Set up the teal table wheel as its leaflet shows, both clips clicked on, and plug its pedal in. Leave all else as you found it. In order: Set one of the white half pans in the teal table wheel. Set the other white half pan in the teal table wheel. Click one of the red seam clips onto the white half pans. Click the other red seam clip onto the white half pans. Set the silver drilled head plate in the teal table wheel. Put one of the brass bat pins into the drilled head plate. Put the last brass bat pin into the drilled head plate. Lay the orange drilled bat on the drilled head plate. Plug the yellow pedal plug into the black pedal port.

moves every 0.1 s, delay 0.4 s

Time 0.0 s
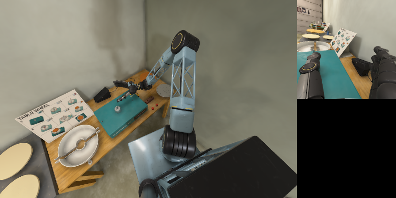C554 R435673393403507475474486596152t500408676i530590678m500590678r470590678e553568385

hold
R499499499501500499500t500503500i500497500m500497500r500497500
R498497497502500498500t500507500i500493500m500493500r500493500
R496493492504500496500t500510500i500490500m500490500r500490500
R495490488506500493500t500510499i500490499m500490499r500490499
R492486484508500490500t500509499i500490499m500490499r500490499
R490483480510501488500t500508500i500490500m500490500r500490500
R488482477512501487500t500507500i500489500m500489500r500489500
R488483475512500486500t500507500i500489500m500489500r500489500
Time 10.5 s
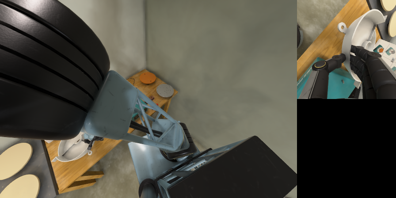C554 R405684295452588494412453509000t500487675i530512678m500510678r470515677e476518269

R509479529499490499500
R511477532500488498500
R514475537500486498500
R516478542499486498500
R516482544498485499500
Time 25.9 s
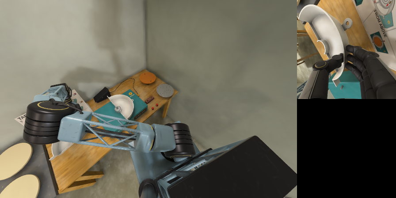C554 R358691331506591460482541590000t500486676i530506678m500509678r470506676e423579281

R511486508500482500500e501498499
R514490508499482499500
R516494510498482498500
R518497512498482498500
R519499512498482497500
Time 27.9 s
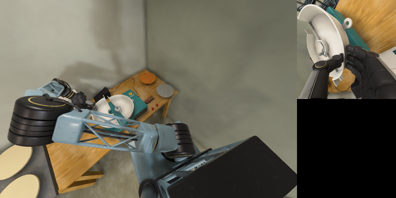C554 R391678352548588495412548504000t500486676i530506678m500509678r470507677e428568277

R501502500
hold
R501500500500500498500
hold
R500499500
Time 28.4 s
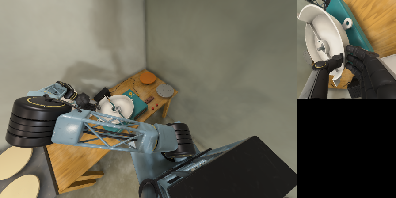C554 R395681354550587500413549493000t500486676i530506678m500509678r470507677e428568276

hold
hold
hold
R501500501
R502502502
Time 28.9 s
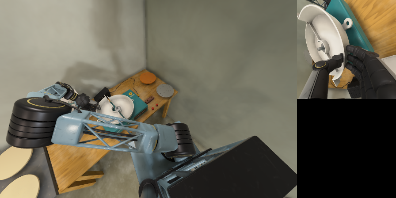C554 R395682354551586501414550493000t500486676i530506678m500509678r470507677e428569276

R504505503500501498500
R505507504501501497500
R504508504
R503507503
R503507502
R502508501
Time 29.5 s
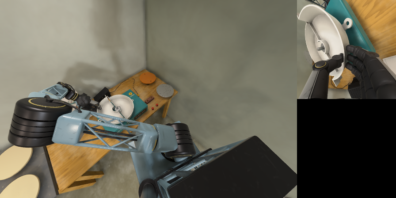C554 R396683355552586501414551494000t500486676i530506678m500509678r470507677e427569277

R501508500
R501507500
R501506500
R501506499
R500503499
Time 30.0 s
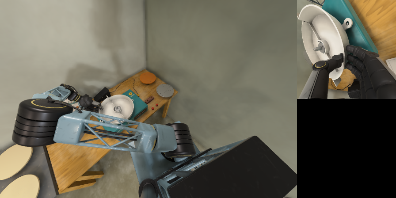C554 R397688356552585501415552494000t500486676i530506678m500509678r470507677e426572277

R501502499
Rt500525486i500488494m500488495r500494498
hold
hold
R501501499500499500500t500513494i500494497m500494498r500497499
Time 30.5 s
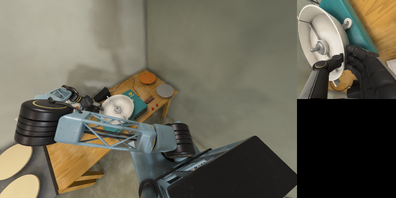C554 R397691356552585502415552494000t500486676i530506677m500509678r470507676e425574278

R501500499t500499500i500500501m500499500r500499500
Ri500501500m500501500r500501500
hold
Rt500500499i500501500m500501500r500502500
Ri500502500m500502500r500502500
Rt500496499i500506500m500506500r500506500
Rt500492500i500512500m500511500r500511501
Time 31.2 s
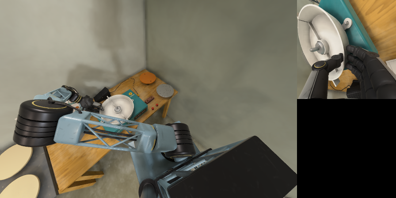C554 R398691356552585502415552494003t500484677i530507678m500510678r470507677e425573277

R500499500t500489499i500515500m500513500r500513501
Rt500493500m500509500r500510501
R499497500t500497500m500504501e499502499
R499493500m500501500e500500498
R498486500e502495499
R497480500r500501500e504491500
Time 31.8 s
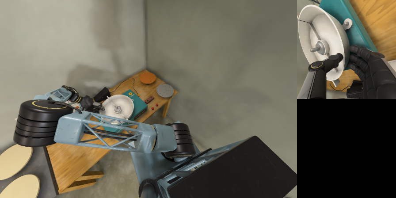C554 R398691356552585502415552494023t500476676i530520678m500522678r470519677e425574278

R497479500e505490500
R498481500e504492499
R499485500e503494499
R499489500e502496500
R500494500e500499500
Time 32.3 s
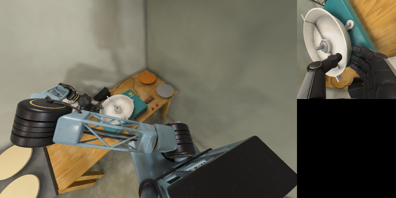C554 R396684356552585502415552494026t500474676i530524678m500524678r470523678e426571277

hold
hold
hold
Ri500500501r500501501
R500500500t500490503i500515504m500509503r500515504
